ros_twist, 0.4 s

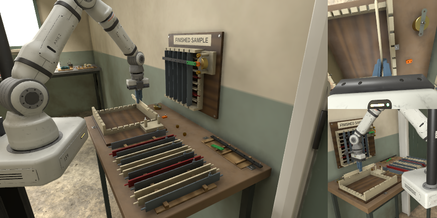R 373 424 91, 0 0 -100, 92 40 0, 4. Base. Camera 493 -622 423, 1 94 -34, 100 -2 -3

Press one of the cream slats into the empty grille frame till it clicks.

twist: {linear: {x: -0.003, y: 0.029, z: -0.094}, angular: {x: -0.01, y: 0.00, z: 0.08}}
gripper: {position: 0.000}
cmd_vel: {linear: {x: 0.000, y: 0.000}, angular: {z: 0.000}}
